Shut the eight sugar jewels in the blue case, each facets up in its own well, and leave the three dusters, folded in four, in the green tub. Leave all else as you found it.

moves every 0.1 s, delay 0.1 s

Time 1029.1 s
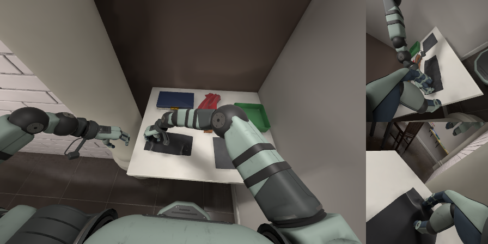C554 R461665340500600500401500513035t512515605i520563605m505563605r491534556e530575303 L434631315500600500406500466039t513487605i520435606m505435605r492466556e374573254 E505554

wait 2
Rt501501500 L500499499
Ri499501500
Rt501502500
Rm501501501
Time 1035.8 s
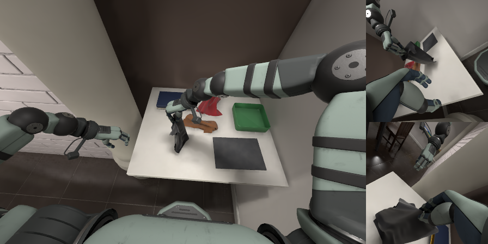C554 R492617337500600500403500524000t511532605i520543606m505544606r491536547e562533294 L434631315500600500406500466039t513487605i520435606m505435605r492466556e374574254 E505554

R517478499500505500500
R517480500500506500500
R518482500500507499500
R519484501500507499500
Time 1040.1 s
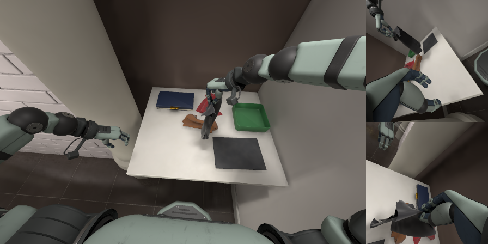C554 R527597343500600500430500571000t511532605i520542605m505544606r491536547e576515272 L434631315500600500406500466039t513487605i520435606m505435605r492466556e374574254 E505554

hold
hold
hold
hold
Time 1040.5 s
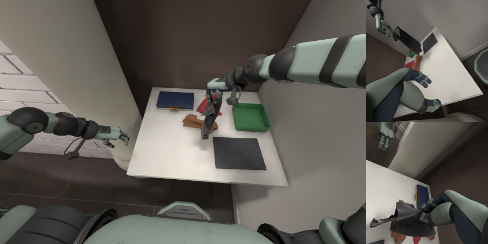C554 R527597343500600500430500571000t511532605i520542605m505544606r491536547e571513270 L434631315500600500406500466039t513487605i520435606m505435605r492466556e374573254 E505554

R503500500500501500500
R506500501500502500500
R509499503501503501500
R513499505501504501500
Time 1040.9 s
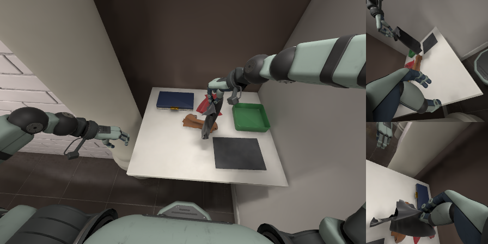C554 R529597344500600500431500573000t511532605i520542605m505544606r491536547e571513271 L434631315500600500406500466039t513487605i520435606m505435605r492466556e374573254 E505554

R516499506500505500500
R518500507500507500500
R520499509501508500500
R523499510501508500500
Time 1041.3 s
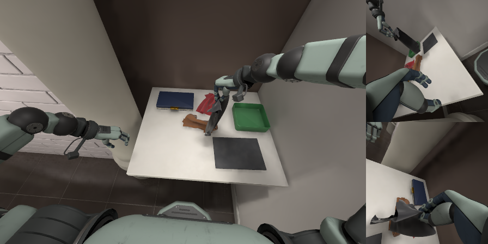C554 R535597348499600500438499579000t511532605i520542605m505544606r491536547e573513271 L434631315500600500406500467039t513487605i520435606m505435605r492466556e374573254 E505554

R525499511501509501500
R525499511501509501500
R525499511501509500500
R524500510501509500500
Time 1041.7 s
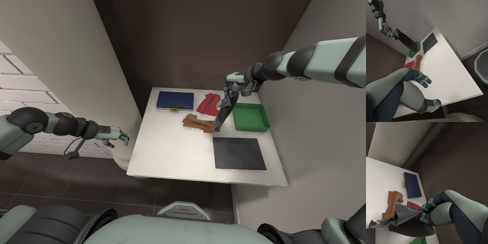C554 R546596353499600502449498586000t511532605i520542605m505544606r491536547e576515271 L434631315500600500406500466039t513487605i520435606m505435605r492466556e374573254 E505554

R523499510501509500500
R524499511501509500500
R524499511501509500500
R524499511501509500500
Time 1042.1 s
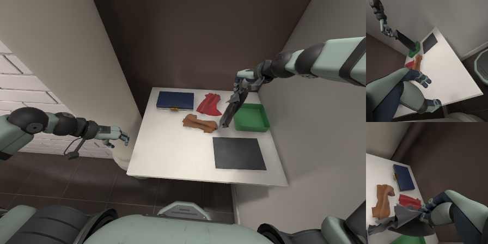C554 R556596358499600503462497592000t510532605i520542605m505544606r491536547e578516272 L434631315500600500406500466039t513487605i520435606m505435605r492466556e374574254 E505554

R525499511501509501500
R524500510500509501500
R524500510501509500500
R524499511501509500500
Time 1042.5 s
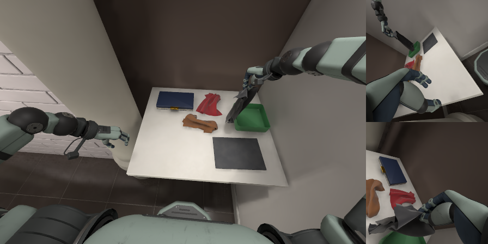C554 R566596364499600504475496597000t510532605i520542605m505544606r491536547e580518273 L433631315500600500406500466039t513487605i520435606m505435605r492466556e374574254 E505554

R524500511501509500500
R523500511501509500500
R523500512501509500500
R523501512502509500500
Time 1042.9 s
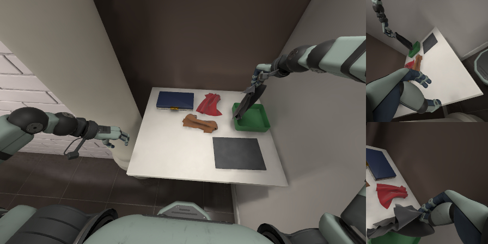C554 R576596369499600505488495599000t510532605i520541605m505544606r491536547e581521276 L433631315500600500406500466039t513487605i520435606m505435605r492466556e374574254 E505554

R522502513502509500500
R523502513502509500500
R522502513502510500500
R522502513502510500500
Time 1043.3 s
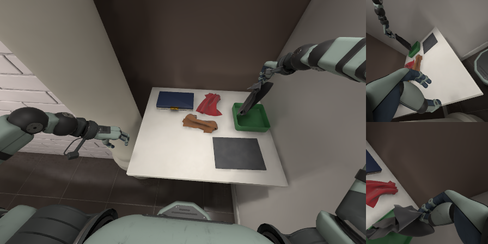C554 R586597376500600508502492600000t510532605i520541605m505545606r491536547e582525280 L433631315500600500406500466039t513487605i520435606m505435605r492466556e374574254 E505554

R519501512501508500500
R517501510501507500500
R514501508501506500500
R512501506501505500500
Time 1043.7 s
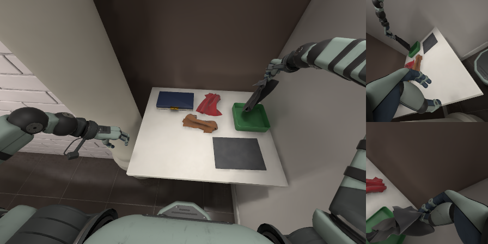C554 R594598381501600509514491599000t509532605i519541605m505545606r491536547e582529284 L433631315500600500406500466039t513487605i520435606m505435605r492466556e374574254 E505554

R509501504501504500500
R506500502501503499500
R503500501
hold
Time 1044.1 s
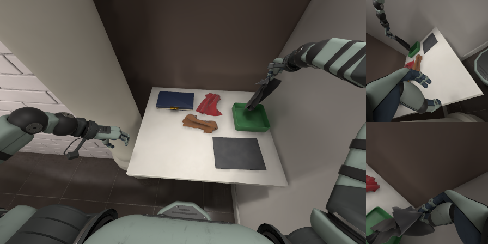C554 R598599383502599510520489598000t509532605i519541605m505545606r491536547e582532286 L433631315500600500406500466039t513487605i520435606m505435605r492466556e374574254 E505554

hold
R500499498
hold
hold
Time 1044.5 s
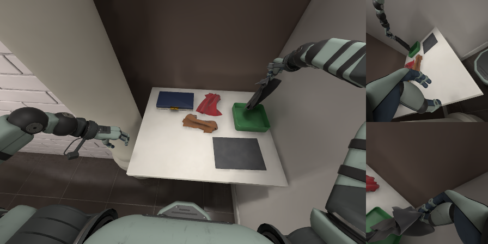C554 R598599383502599510520489598000t509532605i519541605m505545606r491536547e582532286 L433631315500600500406500466039t513487605i520435606m505435605r492466556e374574254 E505554

hold
R501499499500500501500
hold
hold
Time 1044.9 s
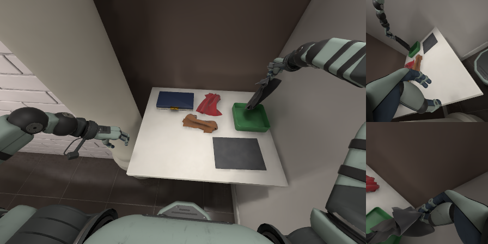C554 R598599384501599510520490598000t509532605i519541605m505545606r491536547e582532286 L433631315500600500406500466039t513487605i520435606m505435605r492466556e374574254 E505554

hold
hold
hold
R500501499500502500500
R501502499500505500500
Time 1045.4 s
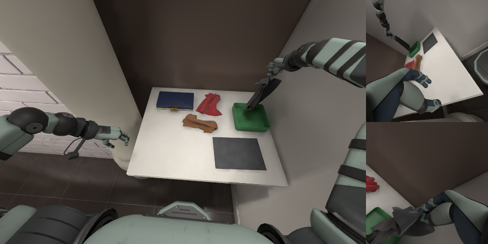C554 R598599384501599510520490597000t509532605i519541605m505545606r491536547e582532286 L433631315500600500406500466039t513487605i520435606m505435605r492466556e374574254 E505554

R500504500499507500500
R500505501499509500500
R501505501499510500500
R501505500499510501500
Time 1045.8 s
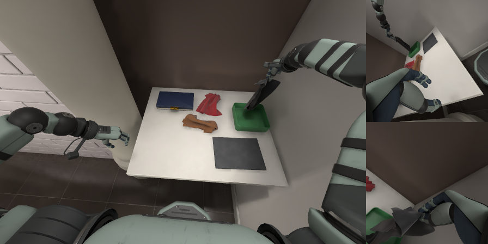C554 R598601384502600509531491595000t509532605i519541605m505545606r491536547e579533288 L433631315500600500406500466039t513487605i520435606m505435605r492466556e374574254 E505554

R501505500499510501500
R501505500499510500500
R501505501499509500500
R501505501499509500500
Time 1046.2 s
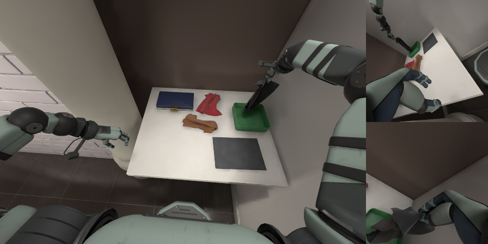C554 R598603385503600507545493589000t509532605i519541605m505545606r491536547e576535291 L433631315500600500406500466039t513487605i520435606m505435605r492466556e374574254 E505554

R500505501499510500500
R501505501499510501500
R501505501499508501500
R501505501500506500500
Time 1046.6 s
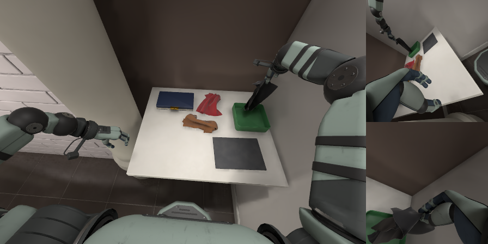C554 R598606386502600505558495582000t509532605i519541605m505545606r491536547e572538295 L434631315500600500406500466039t513487605i520435606m505435605r492466556e374574254 E505554

R501506502500504500500
R501505504500503500500
R502506504
R502506504500501500500
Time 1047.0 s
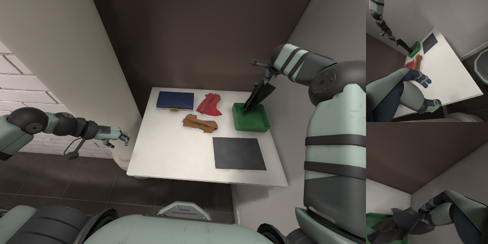C554 R598608388503600504562495578000t508532605i519540605m505545606r491536547e570542297 L433631315500600500406500466039t513487605i520435606m505435605r492466556e374574254 E505554

R501506501
R501506497
R500508492
R500508489
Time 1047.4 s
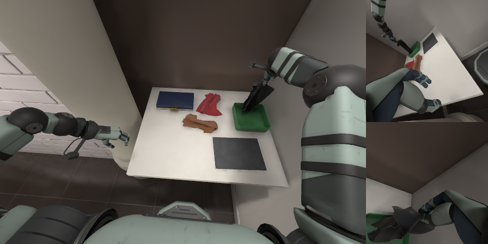C554 R598611388503600504563495578000t508532605i519540605m505545606r491536547e569545299 L433631315500600500406500466039t513487605i520435606m505435605r492466556e374574254 E505554

R500507488
R500507488499499501500
R500509488
R500508489500499500500
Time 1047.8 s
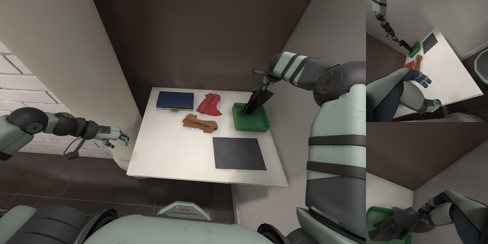C554 R598615384502600503562496578000t508532605i519540605m505545606r491536547e571542297 L434631315500600500406500467039t513487605i520435606m505435605r492466556e374574254 E505554

R500508489500499500500
R499508488500499501500
R499508488500498501500
R500509489499498500500
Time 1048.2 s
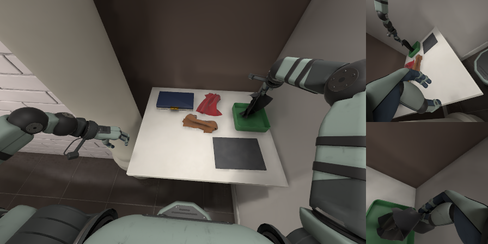C554 R597619379502600503561496579000t508532605i519540605m505545606r491536547e574540295 L433631315500600500406500466039t513487605i520435606m505435605r492466556e374574254 E505554

R500510489499497500500
R499510489500496501500
R500510489500496501500
R500510488499496500500
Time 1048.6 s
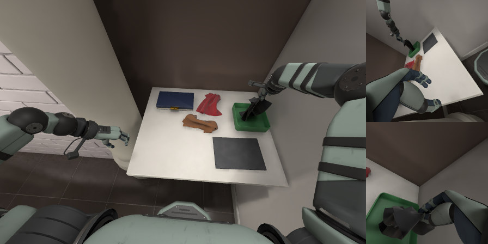C554 R597624375501600503557497582000t509532605i519540605m505545606r491536547e576538293 L434631315500600500406500466039t513487605i520435606m505435605r492466556e374574254 E505554

R500509489499496500500
R500509489500496501500
R499510489500496501500
R500511489500496500500
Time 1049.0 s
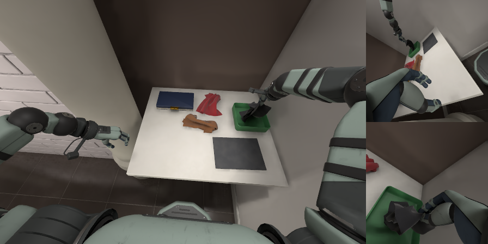C554 R597628371500600502551498586000t509532605i519540605m505545606r491536547e579538292 L434631315500600500406500466039t513487605i520435606m505435605r492466556e374574254 E505554

R500510489499496500500
R500510489499497501500
R499510489500496501500
R499510489500496500500
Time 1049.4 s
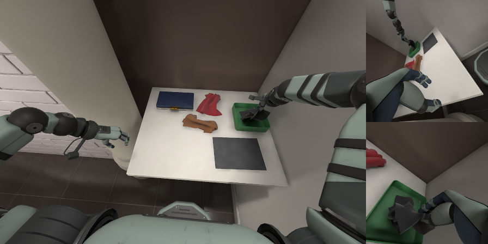C554 R596633366500600501546499589000t509532605i519540605m505545606r491536547e582538291 L433631315500600500406500466039t513487605i520435606m505435605r492466556e374574254 E505554

R500509489500496500500
R500509489499496501500
R500508491500497501500
R500505493500498500500
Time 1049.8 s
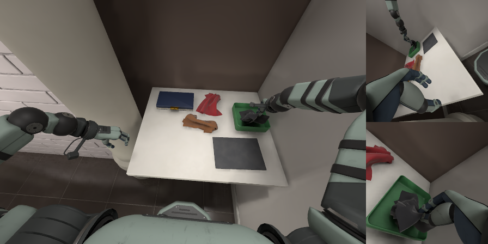C554 R596637362499600500541500591000t509532605i519540605m505545606r491536547e584538290 L433631315500600500406500466039t513487605i520435606m505435605r492466556e374574254 E505554

R500503496
hold
hold
hold
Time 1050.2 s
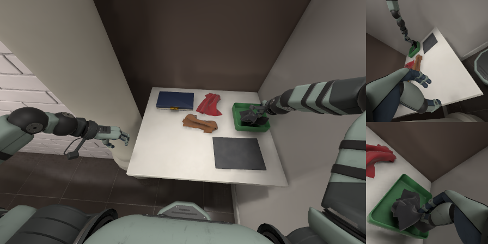C554 R596639361500600500540500592000t509532605i519540605m505545606r491536547e585539289 L433631315500600500406500466039t513487605i520435606m505435605r492466556e374574254 E505554

hold
R501497500
R501494502500499500500
R501490504
R501488505500499500500
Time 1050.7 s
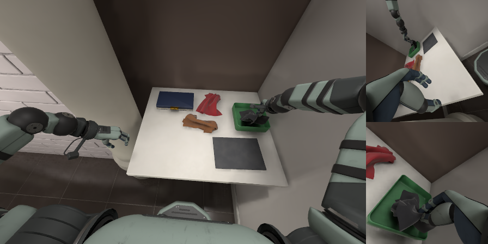C554 R596637362500600500539500592000t509532605i519540605m505545606r491536547e585538289 L433631315500600500406500466039t513487605i520435606m505435605r492466556e374574254 E505554

R501485507
R502482508500498500500
R502479509
R501476510500498500500
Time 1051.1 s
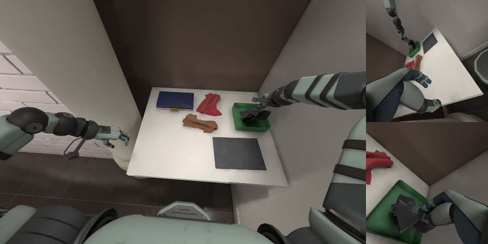C554 R596630366500600500537500593000t509532605i519540605m505545606r491536547e584536288 L433631315500600500406500466039t513487605i520435606m505435605r492466556e374574254 E505554

R500475510500497500500
R501474509500497500500
R501474507501497500500
R500474505501497500500
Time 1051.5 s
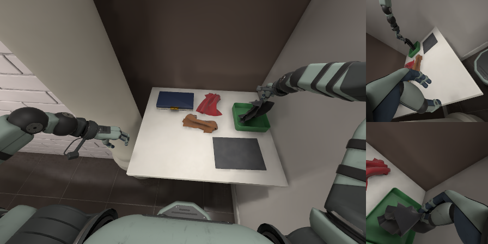C554 R596619370500600500533500594000t509532605i519540605m505545606r491536547e582533287 L433631315500600500406500466039t513487605i520435606m505435605r492466556e374574254 E505554

R500473504500496500500
R499473503500496500500
R497474501500496500500
R495476500500495500500
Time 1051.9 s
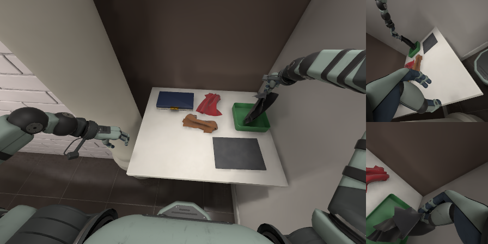C554 R596608372500600500528500596000t509532605i519541605m505545606r491536547e581529284 L433631315500600500406500466039t513487605i520435606m505435605r492466556e374574254 E505554

R493479498500494500500
R491483496500494500500
R488487494500493500500
R485489493500492501500
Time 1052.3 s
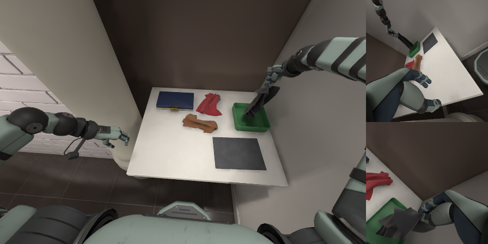C554 R592599372500600500519500598000t509532605i519541605m505545606r491536547e580525281 L433631315500600500406500466039t513487605i520435606m505435605r492466556e374574254 E505554

R482493491500491501500
R481495490500490500500e503495493
R480497488500490500500
R479498488500490500500
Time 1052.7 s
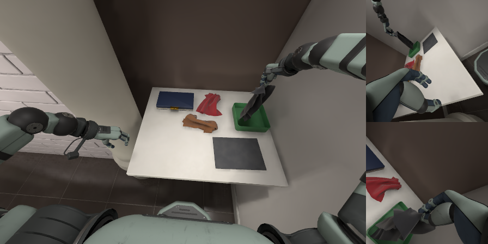C554 R584597368500600500505500600000t509532605i519541605m505545606r491536547e581522277 L434631315500600500406500467039t513487605i520435606m505435605r492466556e374574254 E505554

R478498488500490500500
R478498488500490500500
R478498488500490501500
R478498488500490501500
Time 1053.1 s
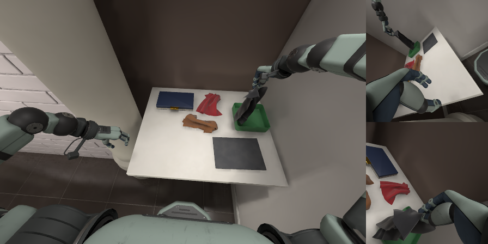C554 R574596364500600500490500599000t509532605i519541605m505545606r491536547e580519274 L433631315500600500406500466039t513487605i520435606m505435605r492466556e374574254 E505554

R479498488500490500500
R479498488500490500500
R478498488500489500500
R479498489500490500500
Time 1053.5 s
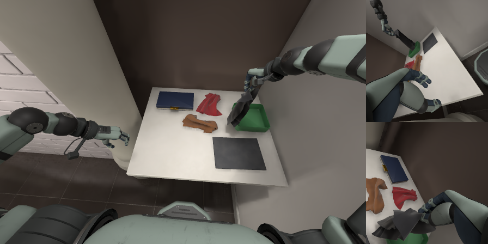C554 R564596359500600500475500597000t509532605i519541605m505545606r491536547e579516271 L433631315500600500406500466039t513487605i520435606m505435605r492466556e374574254 E505554

R480499488500490500500
R481500487500490501500
R482501487500490501500
R483502487500490500500
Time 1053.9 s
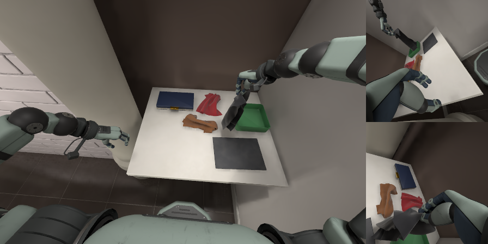C554 R555596354499600500460500592000t509532605i519541605m505545606r491536547e579515270 L434631315500600500406500466039t513487605i520435606m505435605r492466556e374574254 E505554

R484503487500490500500
R485504486500490500500
R485504486500490501500
R486505486500490501500
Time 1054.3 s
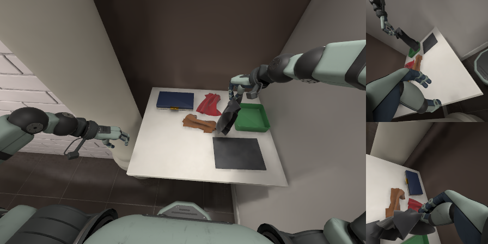C554 R547597349500600500446500584000t509532605i520541605m505545606r491536547e578514269 L434631315500600500406500466039t513487605i520435606m505435605r492466556e374573254 E505554

R487506486500490500500
R486506486500489500500
R486505486500489500500
R487506486500490500500
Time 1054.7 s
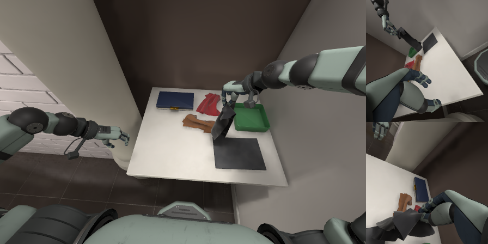C554 R541600343499600500434500575000t510532605i520541605m505545606r491536547e578514269 L433631315500600500406500466039t513487605i520435606m505435605r492466556e374573254 E505554

R486506485500490500500
R487506486500490500500
R488505488500491500500
R489504489500492501500
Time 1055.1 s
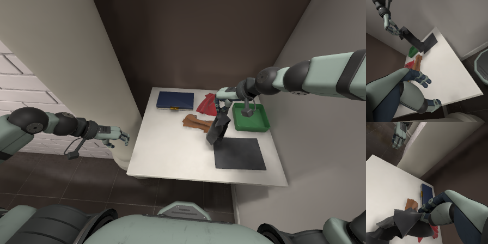C554 R534603338500600500423500564000t510532605i520541605m505545606r491536547e578514269 L434631315500600500406500466039t513487605i520435606m505435605r492466556e374573254 E505554

R492503490500494501500
R494503492500495500500
R495502493500496500500
R497501495500497500500
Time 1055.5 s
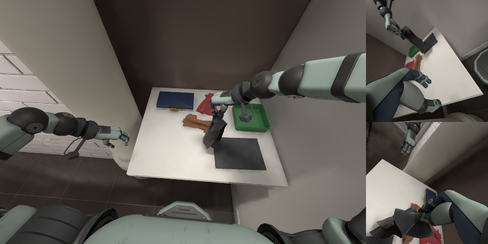C554 R530604334499600500417500556000t510533605i520541605m505545606r491536547e577515270 L434631315500600500406500466039t513487605i520435606m505435605r492466556e374573254 E505554

R499500497
hold
hold
hold
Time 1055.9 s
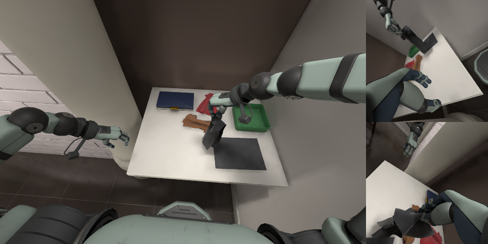C554 R530605333499600500416500555000t510533605i520541605m505545606r491536547e577515270 L434631315500600500406500466039t513487605i520435606m505435605r492466556e374573254 E505554

hold
hold
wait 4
R501501498500503500500
R501503498500506500500
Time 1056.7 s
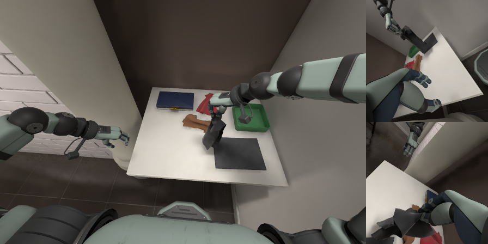C554 R530605333499600500416500555000t510533605i520541605m505545606r491536547e577515270 L434631315500600500406500466039t513487605i520435606m505435605r492466556e374573254 E505554

R500505498501509500500
R499507497500512500500
R499507497500514500500
R499507497500513500500
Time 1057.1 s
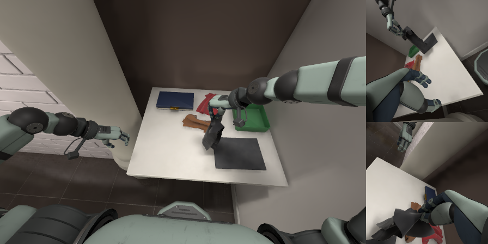C554 R529607333500600500425500566000t510533605i520541605m505545606r491536547e575514270 L434631315500600500406500466039t513487605i520435606m505435605r492466556e374573254 E505554

R497509497500511500500
R493510498500508500500
R489512499500504500500
R486513500
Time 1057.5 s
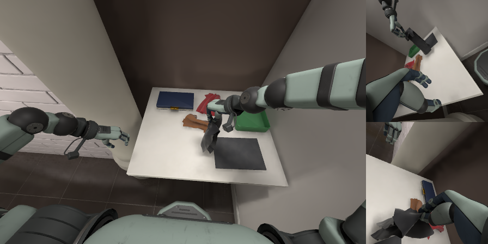C554 R527611333500600500437500577000t509533605i520541605m505545606r491536547e571513272 L434631315500600500406500466039t513487605i520435606m505435605r492466556e374573254 E505554

R485513500
R485513500
R485513500
R485513500
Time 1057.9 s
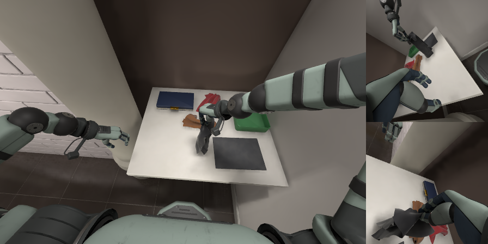C554 R520617333500600500437500578000t509533605i520541605m505545606r491536547e565516277 L434631315500600500406500466039t513487605i520435606m505435605r492466556e374573254 E505554

R485513500
R485513501501498500500
R485513500500496500500
R485513500500496501500
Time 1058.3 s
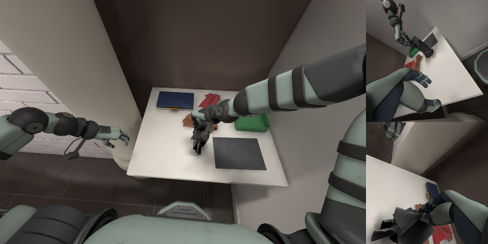C554 R513623334500600500436500577000t509533605i520541605m505545606r491536547e559519283 L434631315500600500406500466039t513487605i520435606m505435605r492466556e374573254 E505554

R486513500500496501500
R486513500500495500500
R485513500501495500500
R485513500501496500500
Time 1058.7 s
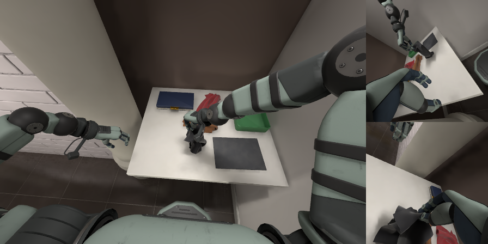C554 R507629334500600500431500573000t510533605i520541605m505545606r491536547e555524288 L434631315500600500406500466039t513487605i520435606m505435605r492466556e374573254 E505554

R485512500500496500500
R486512501500495500500
R486513500500495501500
R485513500500496501500
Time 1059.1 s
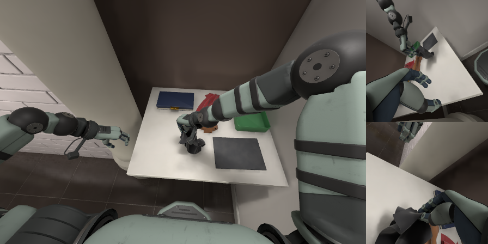C554 R500635335500600500426500568000t510533605i520541605m505545606r491536547e550530292 L434631315500600500406500466039t513487605i520435606m505435605r492466556e374573254 E505554

R485513501501496500500
R485513500501495500500
R485513500500495500500
R486513500500496500500
